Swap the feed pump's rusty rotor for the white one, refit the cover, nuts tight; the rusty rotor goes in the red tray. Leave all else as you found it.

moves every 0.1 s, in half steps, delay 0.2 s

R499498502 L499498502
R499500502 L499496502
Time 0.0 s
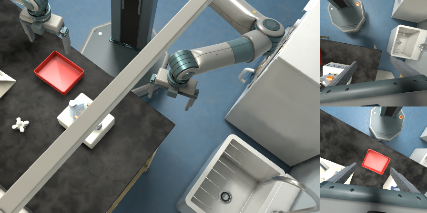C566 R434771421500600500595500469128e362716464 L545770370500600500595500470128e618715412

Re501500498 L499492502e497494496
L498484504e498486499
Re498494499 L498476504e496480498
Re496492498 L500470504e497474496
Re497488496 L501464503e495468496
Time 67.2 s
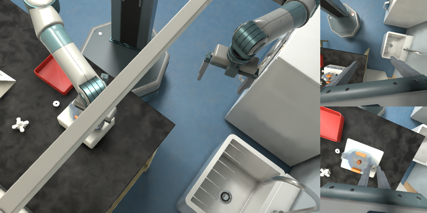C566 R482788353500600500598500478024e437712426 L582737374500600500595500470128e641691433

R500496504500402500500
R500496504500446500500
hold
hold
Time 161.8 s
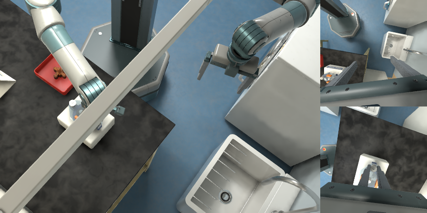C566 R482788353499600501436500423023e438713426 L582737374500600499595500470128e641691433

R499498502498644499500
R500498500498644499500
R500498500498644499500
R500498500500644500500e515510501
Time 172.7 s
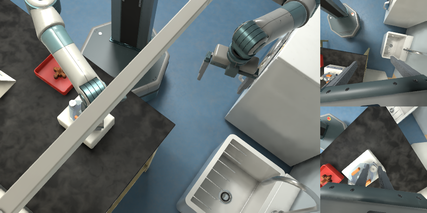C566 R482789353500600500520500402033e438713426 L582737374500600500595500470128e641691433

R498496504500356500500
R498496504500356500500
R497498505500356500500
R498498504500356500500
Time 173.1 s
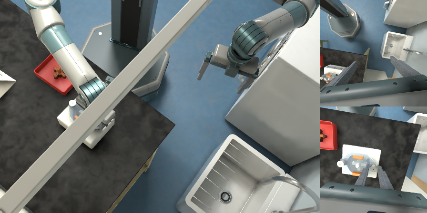C566 R482789353500600500586500449033e438713426 L582737374500600500595500470128e641691433

R498498504500364500500
R498498504500402500500
R500498504500454500481
R500498504500526500500
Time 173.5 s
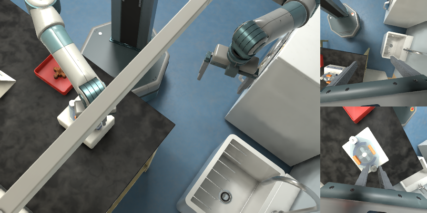C566 R482789353500600500594500533033e438713426 L582737374500600500595500470128e641691433

R498498504500586500500
R498498504500624500500
R498498504500640500500
R498498504500644500500
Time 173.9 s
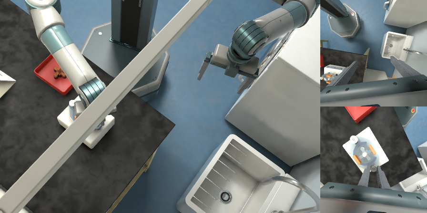C566 R482789353500600500600500502023e438713426 L582737374500600500595500470128e641691433

R500498504500644500500
R500498504500644500500
R500498504500644500500
R500498504500644500500
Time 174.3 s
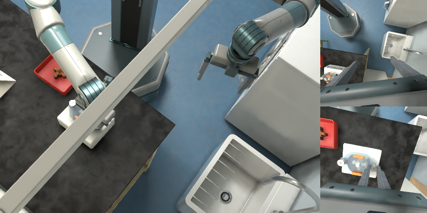C566 R482789353500600500569500428023e437713426 L582737374500600500595500470128e641691433

R500498504500644500500
R500498504500644500500
R501498503500644500500
R501498503500644500500
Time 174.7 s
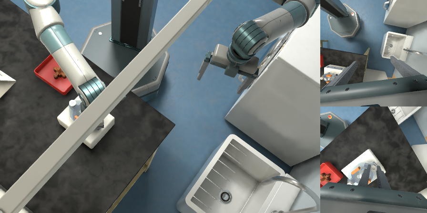C566 R482789353500600500493500400023e437713426 L582737374500600500595500470128e641691433

R501498503500644500500
R501498503500644500500
R499498502500644500500e513512502
R499498502500644500500
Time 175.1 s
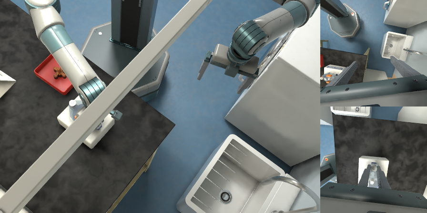C566 R482789353500600500421500438023e438713426 L582737374500600499595500470128e641691433

R499498502498644499500
R500498500498644499500
R500498500498644499500
R499498502500644500500
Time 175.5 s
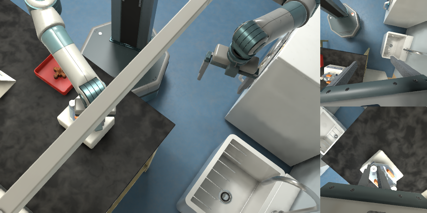C566 R482789353500600501400500506023e438714426 L583737374500600500595500470128e641691433

R499498502500644500500
R497498501499644502500
R497498501499644502500
R497498501499646502500
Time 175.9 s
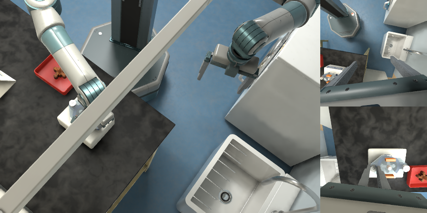C566 R482789353500600501437500578023e438714426 L582737374500600500595500470128e641691433

R497498501500646500500
R496498503500644500500
R496498503500636500500
R496498503500598500500
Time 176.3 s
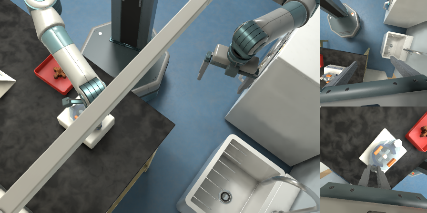C566 R482789353500600500516500599023e438714426 L583737374500600500595500470128e641691432

R498498504500554500500
hold
hold
hold
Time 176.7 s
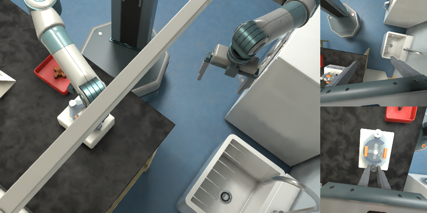C566 R482789353500600500564500577023e437715426 L582737374500600500595500470128e641691432

hold
R498498504500498500510
R498498504500490500500
R498498504500452500500
R497498505500410500500
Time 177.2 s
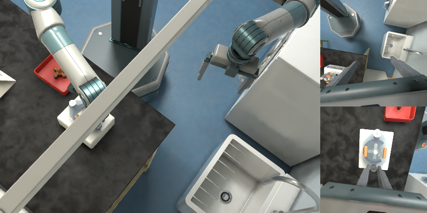C566 R482789353500600500564500577033e437715426 L582737374500600500595500470128e641691432

R497498505500376500500
R498496504500362500500
R498496504500358500500
R500496504500358500500
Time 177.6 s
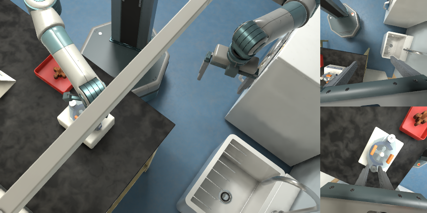C566 R482789353500600500519500598033e437714426 L582737374500600500595500470128e641691433

R500498504500356500500
R498498504498356499500
R498498504498356499500
R496498503500358500500
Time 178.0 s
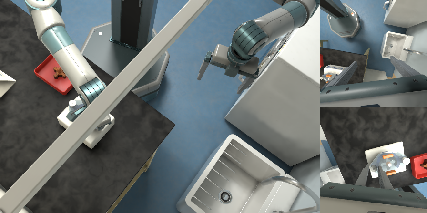C566 R482789353500600500432500574033e438714426 L582737374500600500595500470128e641691433

R498498504500358500500
R498496504500358500500
R500496504500358500500
R498496504500356500500
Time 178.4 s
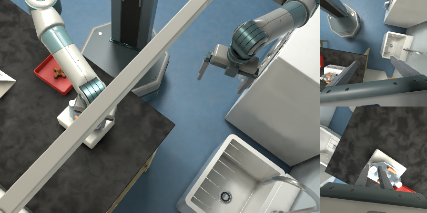C566 R482789353500600500401500511033e438714426 L582737374500600500595500470128e641691433

R498498504500356500500
R498498504501356498500
R500496504501358498500
R498496504500358500500
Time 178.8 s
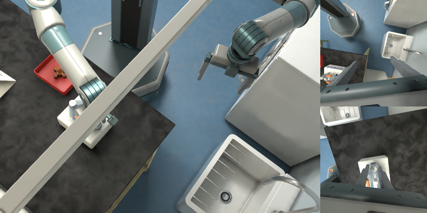C566 R482789353499600500432500426033e438713426 L582737374500600500595500470128e641691433

R500496504500358500500
R498498504500358500500
R498498504500358500500
R498498504500356500500
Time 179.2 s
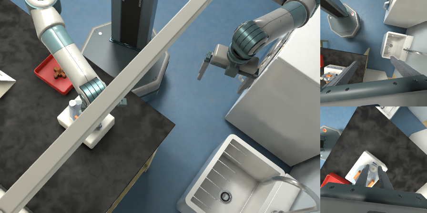C566 R482789353500600500508500400033e438713426 L582737374500600500595500470128e641691433

R498496504500356500500
R498496504500364500500
R498496504500402500500
R498498504500454500481
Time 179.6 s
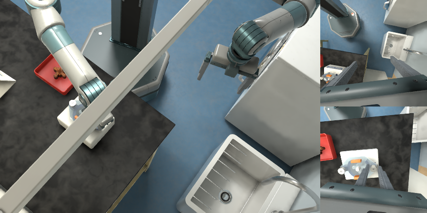C566 R482789353500600500578500438033e438713426 L582737374500600500595500470128e641691433

R497498505500526500500
R500498504500586500500
R500498504500624500500
R500498504498640499500
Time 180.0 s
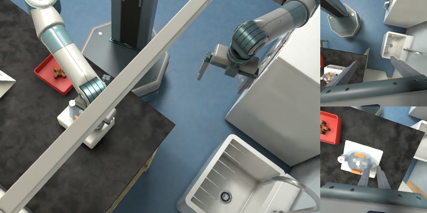C566 R482789353499600500580501440024e438713426 L582737374500600500595500470128e641691433

R500498504498642499500
R500498504498642499500
R500498504498642499500
R501498503498644499500
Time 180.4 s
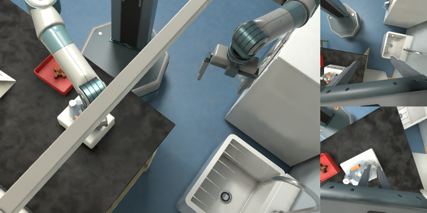C566 R482789353500600500512500401024e438713426 L582737374500600500595500470128e641691433

R501498503498644499500
R501498503500644500500
R499498502500644500500
R499498502500644500500
